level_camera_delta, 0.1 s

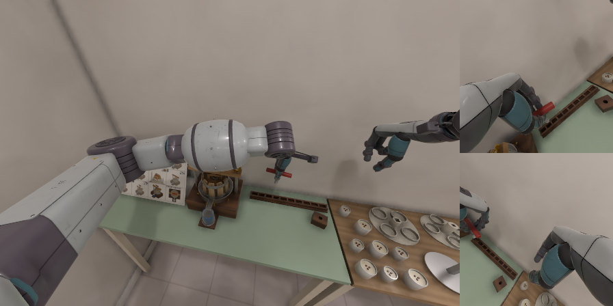R 454 342 392, -1 100 1, 1 -1 100, 11, tips 22 36 153, 23 80 155, 8 54 93. L 198 465 473, 2 100 3, -39 3 -92, 12, tips 22 -40 153, 33 -73 154, 9 -73 154. Base. Head 6 38. Camera 747, 0 62 79, 100 0 0

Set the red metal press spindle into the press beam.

R500501500500500500501t500499500i500500500m500500500 L442469516499496501488t502478492i498511496m499510495 B500500500
